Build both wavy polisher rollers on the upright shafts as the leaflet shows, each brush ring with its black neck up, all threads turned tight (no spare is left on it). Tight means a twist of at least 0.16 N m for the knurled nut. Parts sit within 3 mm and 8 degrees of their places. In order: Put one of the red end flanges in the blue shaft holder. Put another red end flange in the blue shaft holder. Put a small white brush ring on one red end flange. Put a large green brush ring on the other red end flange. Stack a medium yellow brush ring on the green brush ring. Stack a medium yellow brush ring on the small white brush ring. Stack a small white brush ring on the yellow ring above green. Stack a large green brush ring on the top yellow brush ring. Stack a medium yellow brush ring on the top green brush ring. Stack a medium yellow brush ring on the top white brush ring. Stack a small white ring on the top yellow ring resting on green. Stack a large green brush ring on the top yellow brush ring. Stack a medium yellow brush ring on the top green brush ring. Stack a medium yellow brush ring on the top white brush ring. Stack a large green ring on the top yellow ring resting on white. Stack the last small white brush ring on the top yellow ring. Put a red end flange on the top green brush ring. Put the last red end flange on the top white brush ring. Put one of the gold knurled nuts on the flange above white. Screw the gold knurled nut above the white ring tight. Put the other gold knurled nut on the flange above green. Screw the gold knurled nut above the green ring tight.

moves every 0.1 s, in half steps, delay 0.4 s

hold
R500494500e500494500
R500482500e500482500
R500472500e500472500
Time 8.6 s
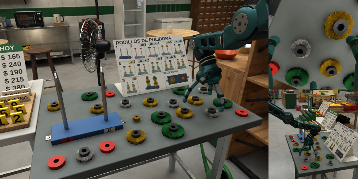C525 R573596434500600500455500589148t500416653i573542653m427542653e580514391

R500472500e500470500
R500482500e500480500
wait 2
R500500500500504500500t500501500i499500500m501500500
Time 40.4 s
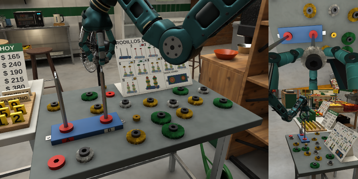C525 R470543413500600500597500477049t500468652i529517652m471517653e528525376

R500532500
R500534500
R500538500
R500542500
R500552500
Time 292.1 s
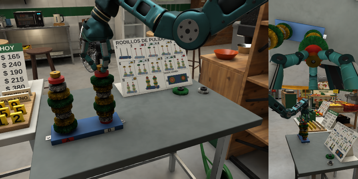C525 R469551413500600500600500501024t500480652i517510651m482511652e536515375

R502498499500566500500t500499500i501500500m499500500
R502498499501524502500t500499500i501501500m499501500
R500500500500468500500t500499499i501501499m499501499
R500500500500422500500t500497499i502501499m497502499
R501500502500398500500i502501499
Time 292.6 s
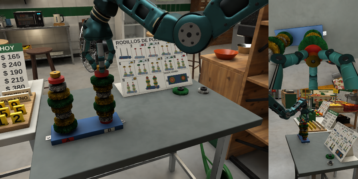C525 R470550413500600500594500467027t500478652i518511652m480511653e536517373

R501500502500394500500t500498500m498501500
R500498500498426501500i501501501
R499498498498470501500t500499501i502501501m499501501
R499500498
R500500500500500500500t500499501i502501501
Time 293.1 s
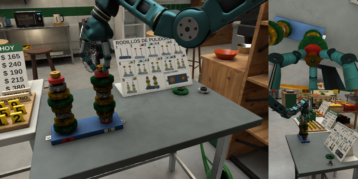C525 R470550413501600500598499518034t500474651i521512651m478513652e536514376

R500500500
R500500500500498500500t500501500i500500501m502499500
R500500500500464500500t500505500i496498500m505497500
R501500502500422500500
R499500503500412500500t500505500i495497500m505497500
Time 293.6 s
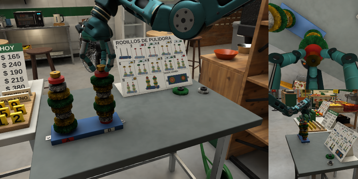C525 R470550413500600500591500541037t500473652i523513652m476514653e535510380

R498500501500422500500t500502499i497498499m503498499
R500500500500430500500t500510495i487493493m514492492
R500498500498468501500t500519491i477487486m524486485
R500498500500522500500t500522488i474485482m528484481
R502496499500556500500i475485484
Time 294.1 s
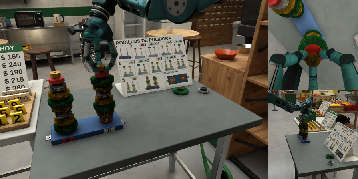C525 R470550413500600500560500580028t500477653i519511653m480511653e531501384

R502496499500576500500t500516492i481489489m522487487
R502496499500592500500t500515493i482490490m521488488
R502496499501606502500t500517492i479488488m524486486
R502496499501610502500t500519490i477487485m526484483
R501496497501588502500t500521489i475486484m528484481
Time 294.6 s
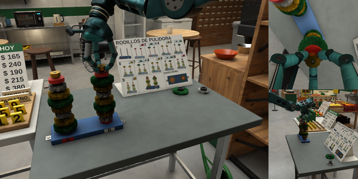C525 R469551413500600500564500577024t500480651i517510651m482510652e530499385

R501496497501546502500
hold
hold
Rt500515493i481489489m522487487
Rt500514494i483491491m519488489
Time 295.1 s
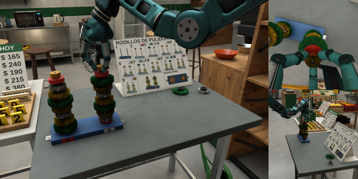C525 R470551413500600500600500507024t500480651i517510651m482510652e536515376

R501494497m520488489
R500492496m520488489
R500492496t500515492i481490489m521487487
Rt500518491i479488487m524486485
R500492496500500500500t500520490i476487485m526484483
Rt500521489i475486483m527483481
R500492496500506500500t500517492i479488488m522486486
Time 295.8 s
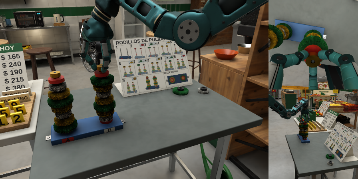C525 R470551413500600500600500501024t500479652i517510651m482511652e537516375

R500492496500542500500t500506497i492495496m509495496
R502492495500578500500t500499500i501500500m499500500
R500492496501562502500t500499500
R500494496501520502500t500499500i501501500m498501500
R501500497500464500500t500498500i500500499m498501500
R502502499499418498500t500496500i501501499m497502500
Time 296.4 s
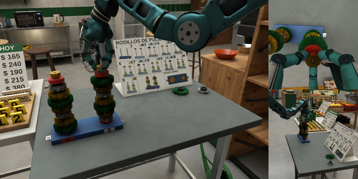C525 R470550413500600500598499481025t500479652i518510652m481511652e536516374

R501502502499396498500
R499500503500398500500
R498498501501432502500m498501500
Ri501501500
R502500499498496501500
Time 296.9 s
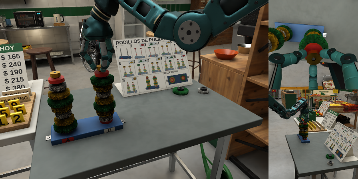C525 R470550412500600500600500501033t500475652i521512652m479512652e536516374

hold
hold
Rt500499500
Ri501500500
R500502500i501501501
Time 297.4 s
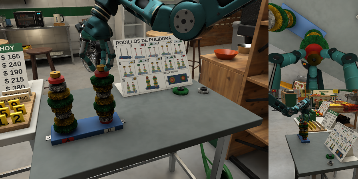C525 R470550412500600500591500541036t500474652i523513652m477514652e535511379

R499504503
hold
hold
hold
R500500500502454499500t500504500i495497500m504498500
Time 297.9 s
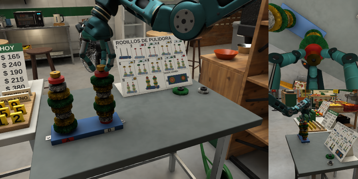C525 R470550413500600500592500540038t500473652i524514652m476514652e535510379

R500500500502412499500
R498498501500410500500m504498500
R498500501498426501500t500504501i496498500m504498500
R500500500498436501500m501500500
R500498500500474500500t500505498i492496496m508495496
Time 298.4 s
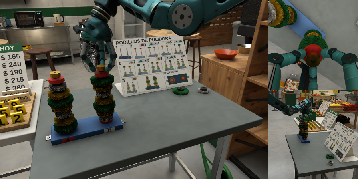C525 R470550413500600501580499559035t500475652i522513653m478513652e534508381

R500498500500526500500t500512493i483490490m517490490
R502500499500558500500t500513493i482490490m518490491
R502498499500574500500t500514493i482489490m519489490
R502498499500590500500t500515493i481489489m519489489
R501498497500604500500i480488488m520488488
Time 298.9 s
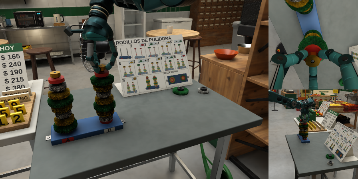C525 R469550413500600500544500590027t500478653i518510652m481511652e527492387

R501498497500610500500t500518491i478487486m523487486
R499496498501590502500t500520489i475485484m525485484
R498496496501546502500t500521489i474485483m526485483
hold
hold
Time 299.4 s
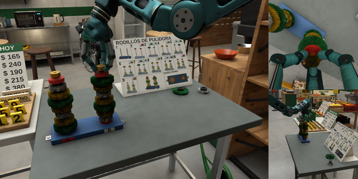C525 R470551413501600500595499531024t500479652i517510651m482510651e535510380

R499496498500544500500t500517492i479487487m521487488
R499496498500582500500t500507497i492495496m508495496
R497496499500562500500t500499500i501500500m499500500
R497496499502514499500t500499500
R497498499502458499500t500498500i501501500m499501500
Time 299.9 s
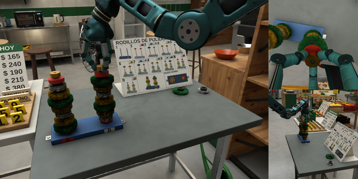C525 R470551413500600500600500497024t500479651i517510651m482510651e537516375

R500500500499414498500t500498500m499501500
R500500500499394498500t500497500i501501499m498501500
R500500500498398501500
R500500500499436503500t500499500
R500500500498476501500
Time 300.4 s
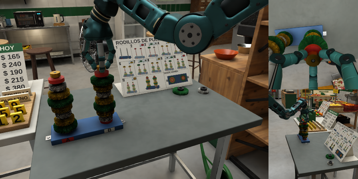C525 R470550413500600500598500483029t500477652i520511652m480511652e536517373

Ri502501500m499501500
Rt500499500m498501500
R501500502500494500500t500501501i499500501m501499501
R501500502500456500500t500503501i498499501m503498501
R500500500500418500500
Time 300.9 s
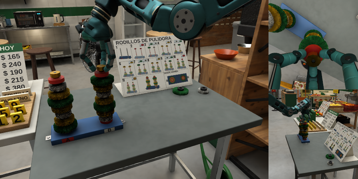C525 R469550413500600500591500541033t500474652i521512651m479512652e535510379

R498500501500414500500t500505500i496498500m504497500
R500500500500426500500t500503499i497498499m503498499
R500498500500434500500t500511495i487493493m514492492
R500498500500472500500t500518491i478487487m524486485
R498498501500526500500t500515492i482489489m520488488
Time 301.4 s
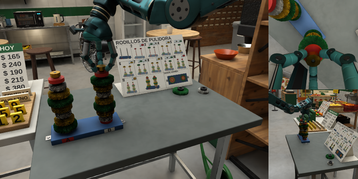C525 R470550413500600500569500573030t500477653i520512652m480512653e532504383

R500496500500558500500t500515493i482490490m520488489
R500496500501574502500t500518491i479488488m524486486
R500498500501592502500i480488488m522487486
R500496500500606500500t500515493i483490491m519489489
R500496500500610500500t500517492i481489489m522487487
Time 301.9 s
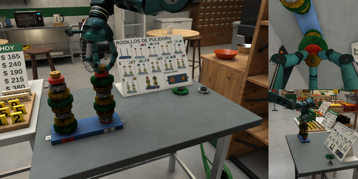C525 R470551413501600500554500584024t500479652i517510651m482510652e528495386

R497496499501588502500t500520490i478487486m524486484
R497496499501546502500t500522489i475486484m527484482
hold
hold
R498496501500544500500t500517492i480488488m522487487
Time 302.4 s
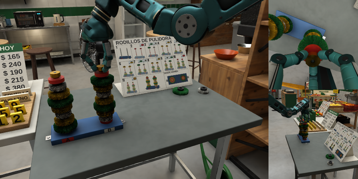C525 R470551413501600500599500512024t500479652i517510651m482510652e536513378

R498496501500582500500t500507497i492495496m509495496
R498496501502562499500t500499500i501500500m499500500
R498496501502514499500t500499500
R498498501500458500500t500498500i501501500m499501500
R500500500500414500500t500498499i501500499m499501499
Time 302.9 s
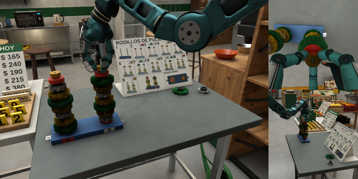C525 R470551413500600499599500488024t500479652i517510651m482510652e537516374

R501500502500394500500t500496499i502501499m497502499
R500502500500398500500t500497500
R500500500498434501500m499501500
Rm499500500
Ri501501501m499501501
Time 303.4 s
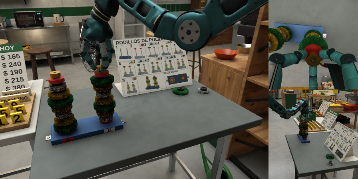C525 R469550413500600501600500503030t500476652i520512652m480512652e536516374

Rt500499501
Ri502501501
hold
R500502500500476500500t500505500i497498500m504498500
R500502500501432497500
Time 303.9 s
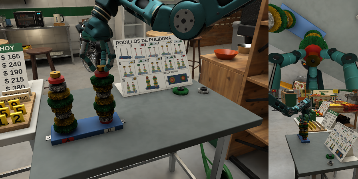C525 R469550413499600500591500540036t500474652i522513651m477513652e535510380

R500500500499412498500t500506500m504498500
R500498500498420501500t500504500i497498500m504498500
R500500500500430500500t500501500i497498501
R500498500500450500500t500509496i491495496m511494495
R501498502500500500500t500517491i481489489m521488487
R500498500500544500500t500518491i480489487m522487486
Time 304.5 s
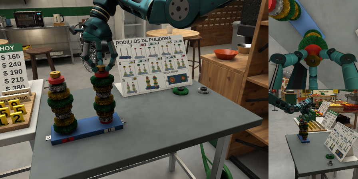C525 R469550413500600500569500573030t500477653i520512652m480512652e531502384

R500496500501566502500t500513494i485492492m517490491
R500496500501582502500t500515493i483490490m519489489
R501496502500600500500
R500496500500608500500t500517492i481489489m521488488
R500496500501604502500t500519490i478488486m524486485
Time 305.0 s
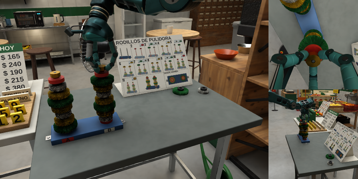C525 R470551413501600500554500584025t500480652i518510652m482511652e529497385

R500496500501568502500t500521489i476486484m526485483
R500496500501526502500t500522489i474485483m528484482
Rt500520490i476487485m525485484
Rt500516493i481489489m521488488
R500496500500506500500t500514494i483491491m518490490
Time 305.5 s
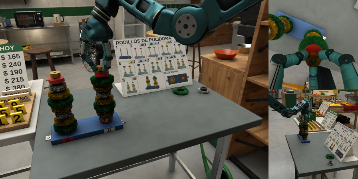C525 R470551413500600500599500512024t500480652i518510651m482511652e536514377

R501496502499540498500t500505498i493496497m507496497
R500496500499576498500t500500499i501500500m499500500
R500496500502562499500t500499500
R500498500503520501500t500499500i501501500m499500500
R502500499500464500500t500498500i501501500m499501500
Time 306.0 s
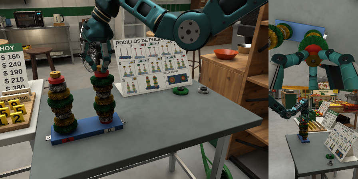C525 R470551413499600500600501500024t500480652i518510651m482511652e537516375

R503502501499418498500t500496499i503502499m497502499
R501502502499396498500
R498502501500396500500t500498500i502501500m498501500
R497498499499430503500t500498501
R500498500i501501501m499500501
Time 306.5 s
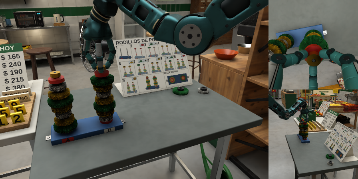C525 R469550413500600500596500473030t500478652i520512652m480512653e536517372

hold
R502500499t500499500
R500500500500500500500
R500500500
R500500500499480498500t500505500i496498500m505497500
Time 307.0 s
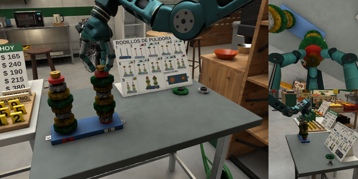C525 R469550413500600500592500540036t500474652i523513652m477513652e535510379

R500500500499438498500t500505500
R500500500500412500500i496498500m505497500
R500500500498418501500t500504500i496498500m504498500
R498500501500430500500t500505498i493496497m508496496
R500498500500446500500t500514494i483490491m518490490
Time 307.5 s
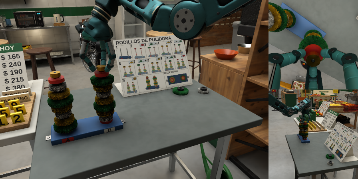C525 R470550413500600500589500545037t500473652i523513652m477513653e534509380

R501498502500494500500t500522488i475485483m528484481
R501498502500542500500t500522488i474485483m528484481
R501496502500564500500
R503496501500580500500t500516492i481489489m523486486
R503496501501598502500t500514494i483491491m520488488
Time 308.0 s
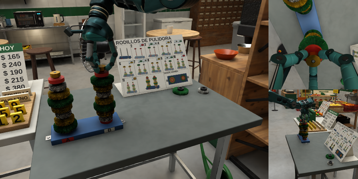C525 R470551413500600500541500591026t500478652i518510652m482511652e527492387

R502496499503608501500t500516492i481489489m523486486
R502496499501606502500t500519490i478488486m526485483
R502496499501574502500t500521489i475486484m528483481
hold
R499496498500506500500t500519490i478488486m525485483
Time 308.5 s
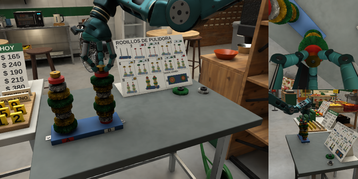C525 R469551413501600500586500551024t500479651i517510651m482511652e534508381

Rt500514494i483491491m521487488
Ri483491491m520487488
Rm520487488
Rt500515493m520487488
hold
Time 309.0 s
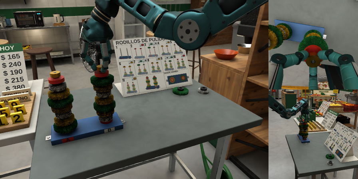C525 R469551413500600500600500500024t500480651i517510651m482511652e537515375

R501492497
hold
Rt500516492i481490489m521486487
Rt500518491i478488487m524485485
Rt500520489i476487484m527483482
R501494497500510500500t500515493i481490490m520487488
